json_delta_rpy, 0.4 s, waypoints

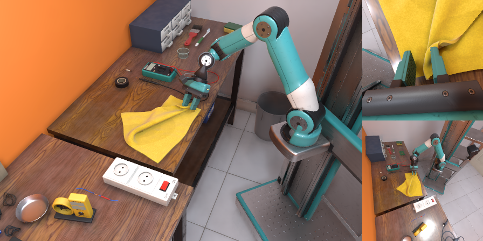R 569 -373 782, 51 33 -79, 54 -84 0, 28. Camera 950 509 1632, -26 -67 -70, -93 37 -1

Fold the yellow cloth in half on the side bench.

{"arm": {"position": {"x": 0.0, "y": 0.0, "z": 9.9}, "rotation": {"roll": 0.3, "pitch": -0.2, "yaw": -0.7}, "grip": 0.47}}
